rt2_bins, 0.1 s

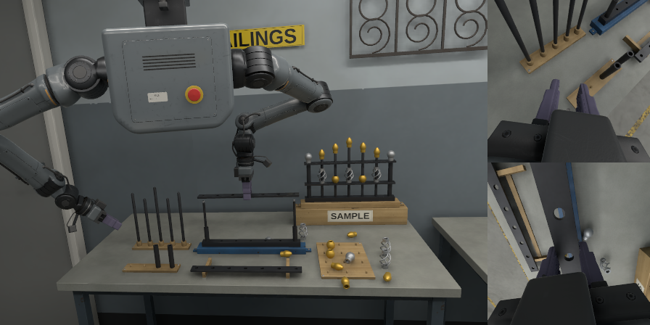R 278 -224 1000, -1 0 -100, 97 -25 -1, 32. L 275 289 938, 32 -64 -70, -89 -45 0, 29. Base. Camera -1088 -66 1468, 97 -11 -24, -12 -99 -6

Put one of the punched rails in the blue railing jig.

0 128 127 125 128 128 128 255 128 128 128 128 128 128 177 128 128 128
